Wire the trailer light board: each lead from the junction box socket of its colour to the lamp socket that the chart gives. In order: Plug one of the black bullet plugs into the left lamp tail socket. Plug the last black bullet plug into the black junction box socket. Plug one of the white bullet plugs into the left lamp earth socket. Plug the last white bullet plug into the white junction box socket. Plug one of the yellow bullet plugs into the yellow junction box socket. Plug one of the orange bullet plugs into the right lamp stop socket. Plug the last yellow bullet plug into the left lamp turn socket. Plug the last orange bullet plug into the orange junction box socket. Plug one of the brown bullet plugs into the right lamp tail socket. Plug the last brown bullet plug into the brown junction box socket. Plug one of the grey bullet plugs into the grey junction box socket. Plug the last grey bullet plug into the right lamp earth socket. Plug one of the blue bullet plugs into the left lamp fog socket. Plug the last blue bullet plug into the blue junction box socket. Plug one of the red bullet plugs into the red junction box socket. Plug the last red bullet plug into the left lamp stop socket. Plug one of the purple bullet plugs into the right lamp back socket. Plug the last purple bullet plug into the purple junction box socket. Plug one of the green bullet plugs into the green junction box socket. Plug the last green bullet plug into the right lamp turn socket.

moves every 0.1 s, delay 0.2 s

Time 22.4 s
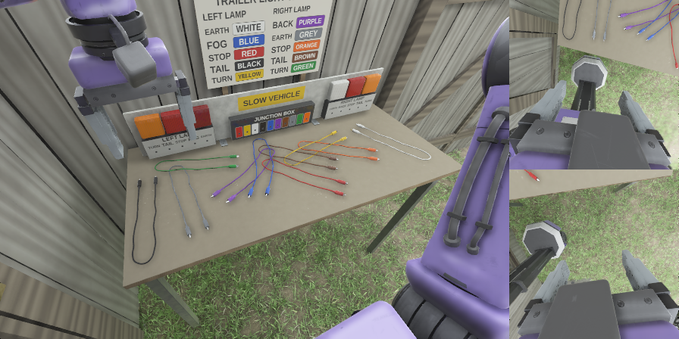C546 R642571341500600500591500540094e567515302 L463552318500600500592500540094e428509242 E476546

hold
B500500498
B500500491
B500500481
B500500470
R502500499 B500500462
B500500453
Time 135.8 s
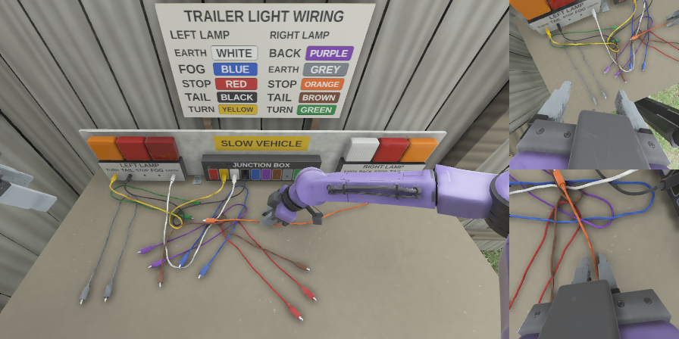C546 R508649343451587511522500598019e600565297 L400580316520593531584500445079e366582237 E500546

R500502500
hold
R500500500500500500482
hold
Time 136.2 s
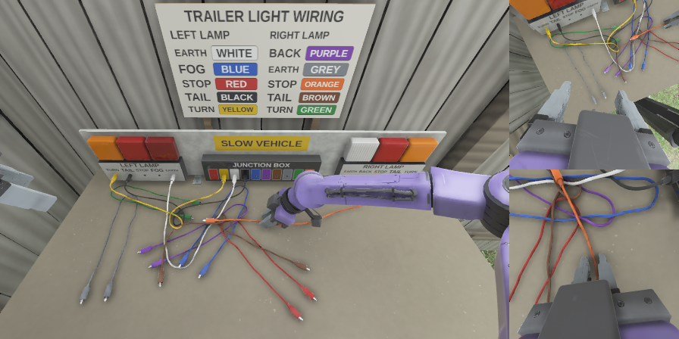C546 R507651343451587511522500598019e599566298 L400580316520593531583500445079e366582237 E500546

hold
hold
R500499500
R500493500e503499498
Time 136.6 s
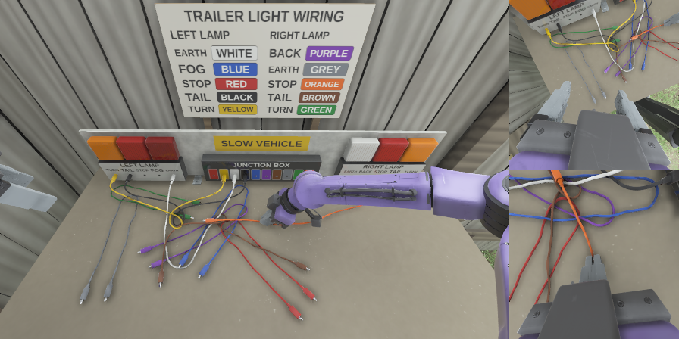C546 R507651342451587511522500598002e599566298 L400580316520593531583500445079e366582237 E500546

R500486500e504496497
R500474500e506490495
R501466500e506485494
R505462499e510485491
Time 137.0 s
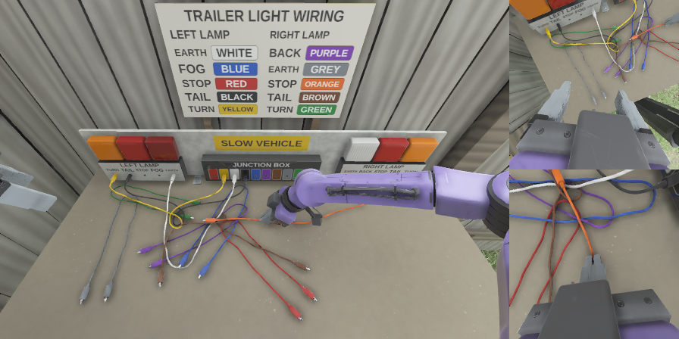C546 R507648342451587511522500598002e600566298 L400580316520593531583500445079e366582237 E500546

R511466499
R522476497
R534486497
R543494495
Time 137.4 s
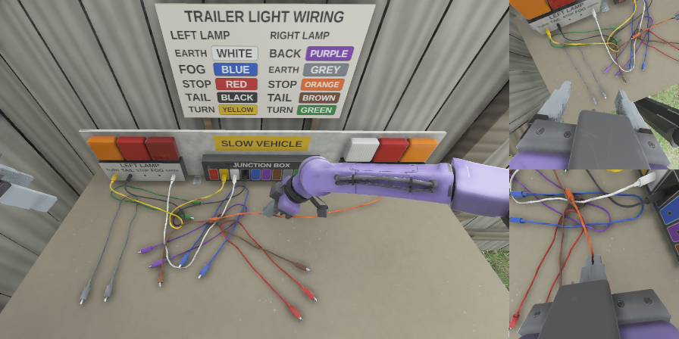C546 R510637342451587511522500598002e603561295 L400580316521593531583500445079e366582237 E500546

R548498495
R549499494
R549500494e531510467
R549500494
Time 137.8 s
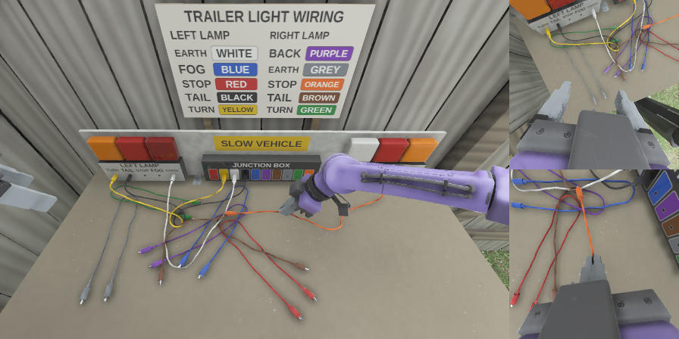C546 R523635341451586511522500598002e612561287 L400580316521593531583500445079e366582237 E500546

R549500494
R550500494
R549500494
R546503495
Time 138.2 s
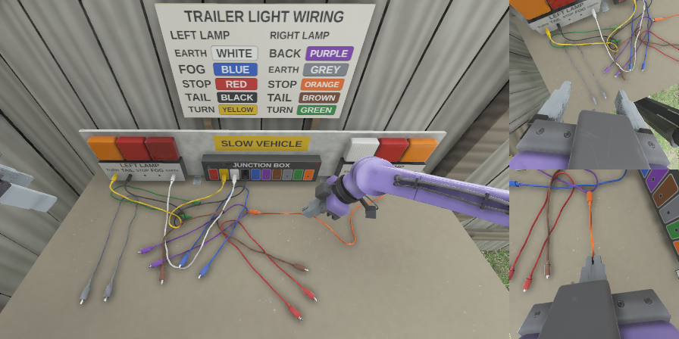C546 R539635339451586511522500598002e621564276 L400580316521593531583500445079e366582237 E500546

R540507496
R529516497
R518525499
R508533499
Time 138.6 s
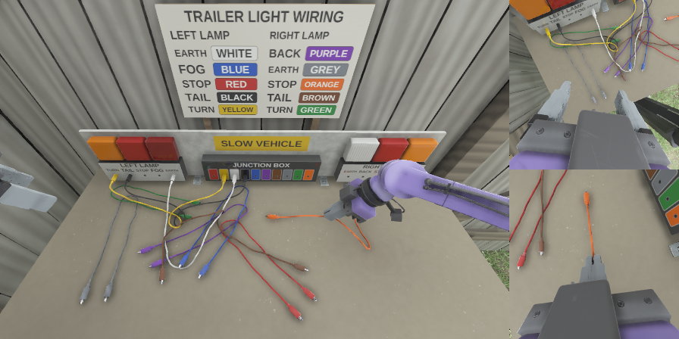C546 R553636337451586511522500598002e628567266 L400580316521593531583500445079e366582237 E500546

R503536500
R500532500
R500524500e498509506
R500514500
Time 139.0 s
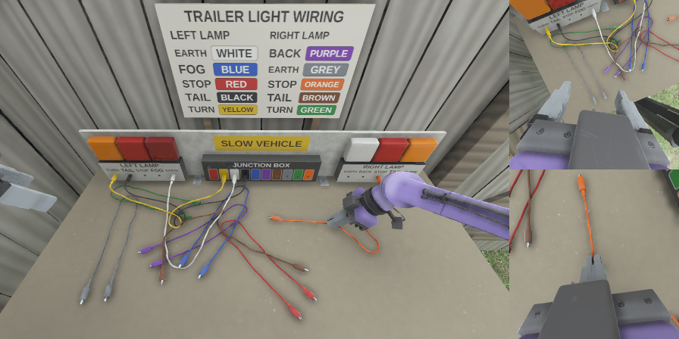C546 R557646337451587511522500598002e628569266 L400580316520593531583500445079e366582237 E500546

R500507500500501500519
hold
hold
hold
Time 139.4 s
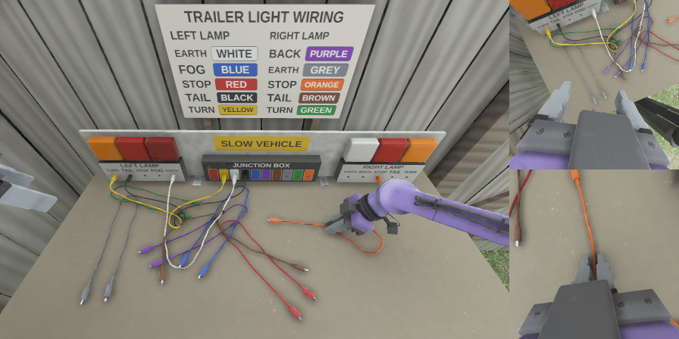C546 R556651337451587511522500598021e627571267 L400581316520593531583500445079e366582237 E500546

R500498500
R501491500
R502481499
R504466499
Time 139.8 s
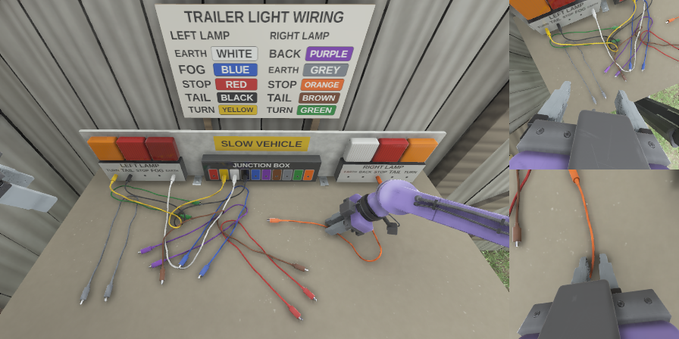C546 R556651337451587511522500597021e627572267 L400581316520593531583500445079e366582237 E500546

R505456499
R505457499
R504466499
R502481499500499500500
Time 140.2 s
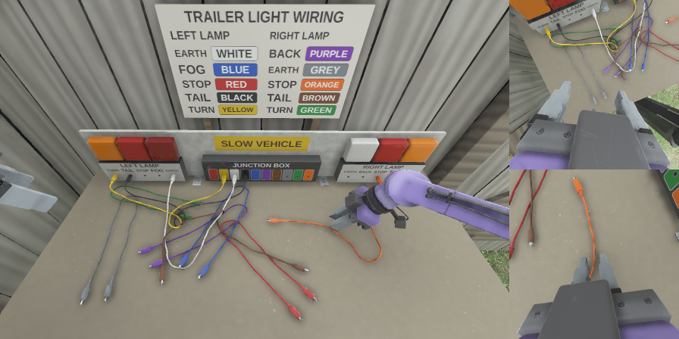C546 R558640337451587511522500597021e629570264 L400581316520593531583500445079e366582237 E500546

L500500500
R500497500
hold
hold
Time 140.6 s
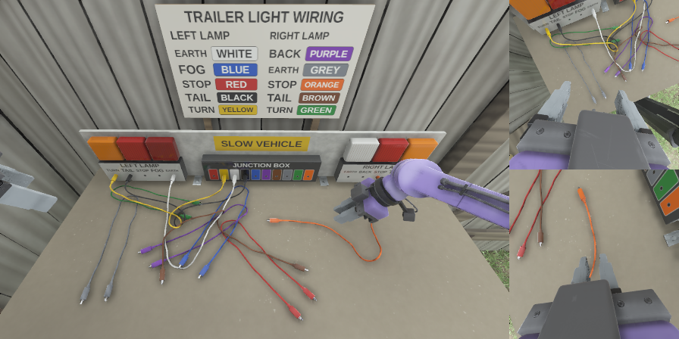C546 R558634337451587511522500598021e630568261 L400581316520593531583500445079e366582237 E500546

hold
R490500501500499500500
R478500504500497500506
R459500507500493500500
R444500510500490500503e476491545
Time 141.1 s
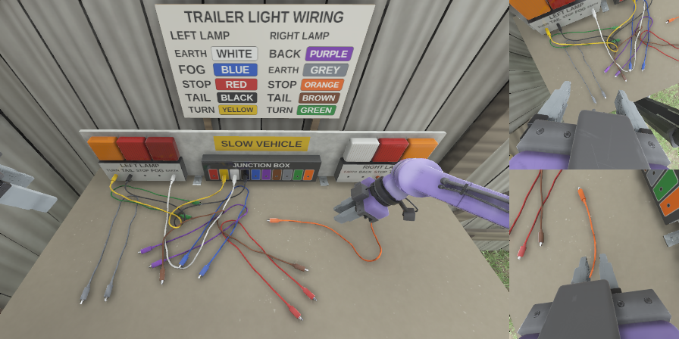C546 R558634337451587511522500598021e629568262 L400581316520593531583500445079e366582237 E500546

R433502511500489500500e468490552
R430505511500489500500e463495553
R433510510500489500500
R439513509500490500500
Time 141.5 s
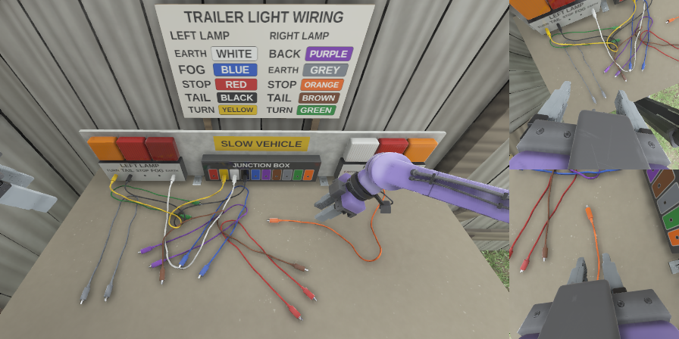C546 R543634340451587506513500599030e623565275 L400581316520593531584500445079e366582237 E500546

R453514508500492500500
R467512505501495501500
R482508503
R492504501501499501500
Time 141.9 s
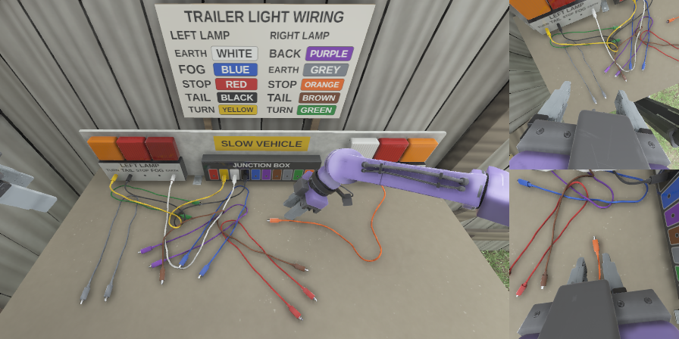C546 R522637343451587500501500600030e610564290 L400580316520593531584500445079e366582237 E500546

hold
hold
hold
R500506500
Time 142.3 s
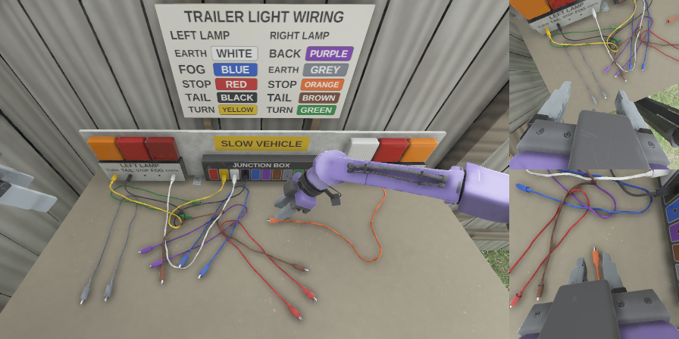C546 R518639343450587500499500600030e607565293 L400580316520593531583500445079e366582237 E500546

R499513500
R497523500
R496529500
R496528500500501500500e495515505
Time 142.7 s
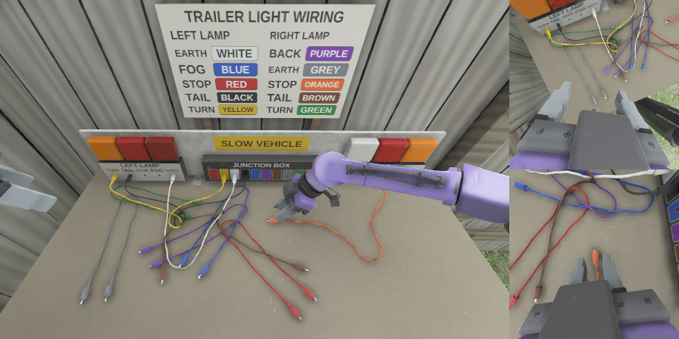C546 R517642344450587500499499600030e606566293 L400580316520593531583500445079e366582237 E500546

R497523500
R498513500
R499506500500500500470
hold
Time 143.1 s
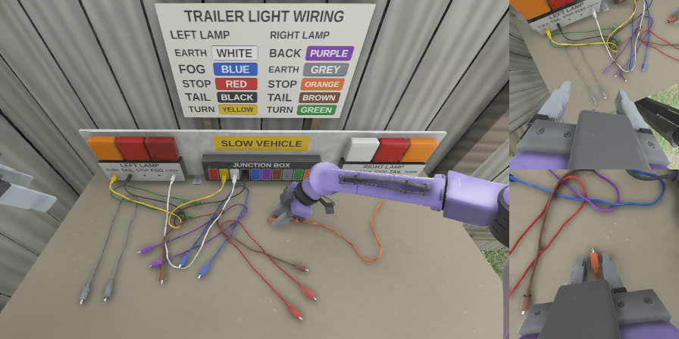C546 R516650343450587500499500600030e604570295 L400580316520593531584500445079e366582237 E500546

hold
hold
R500499500
R500492500
R500483500500501500500
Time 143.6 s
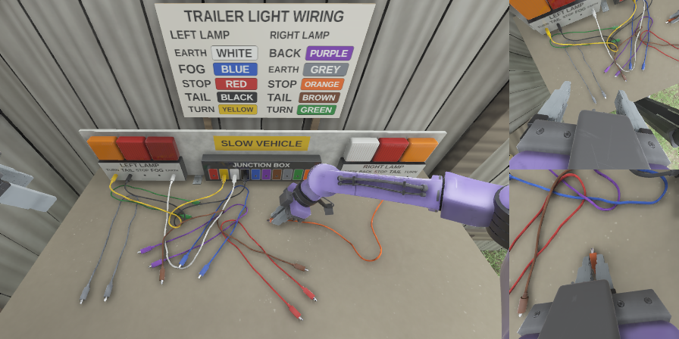C546 R516651344450587500499500600011e604571295 L400580316520593531583500445079e366582237 E500546

R503471502500505500500
R506464504500511500500
R513464509500521500500
R519469513500531500500e513472484
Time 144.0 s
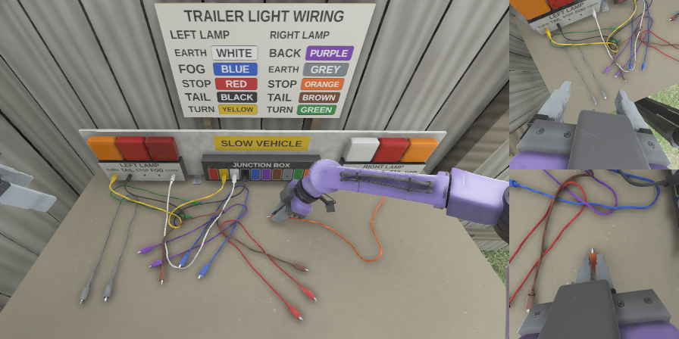C546 R516645344450587501502500600011e605568295 L400580316520593531583500445079e366582237 E500546

R524477518500539500500e512471483
R527484519500544500500e508472485
R529491520500546500500
R530496520500547500500
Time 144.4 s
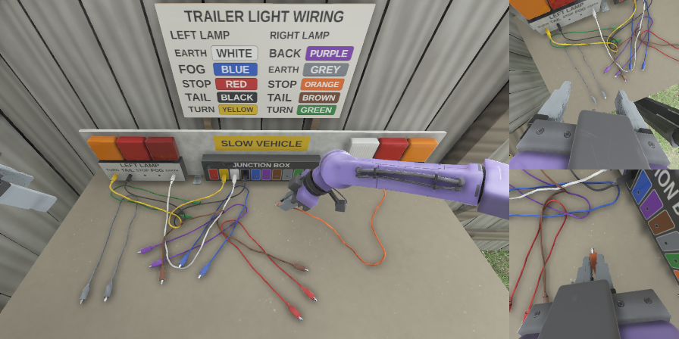C546 R522636348453587518535500594011e609559290 L400580316520593531583500445079e366582237 E500546

R531499519500547500500e492473496
R531501519500547500500
R532502518500547501500
R532503518500546500500
